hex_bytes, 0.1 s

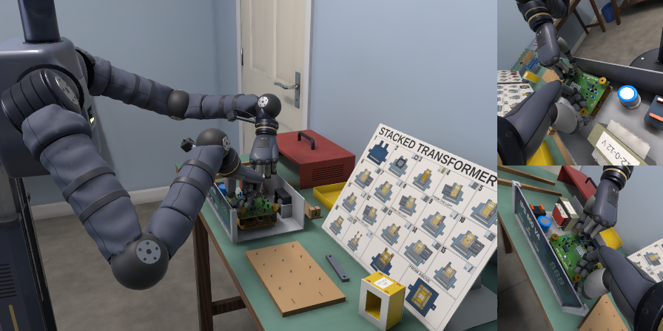R -26 503 998, 0 100 0, 63 0 77, 13, tips 13 32 124, 23 60 124, 5 60 124, -10 40 58, -22 41 52. L 19 501 1127, 0 100 0, 17 0 99, 14, tips 16 -31 124, 24 -60 124, 6 -60 124, -10 -41 58, -22 -40 52. Base. Camera 1397, -1 37 93, 100 2 0

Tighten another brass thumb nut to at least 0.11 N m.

7FD7FD7FF813814567D7D8008008008008008008008008008008008008008008007FD8007F47E8808564DB7800800800800800800800800800800800800800800800800800800
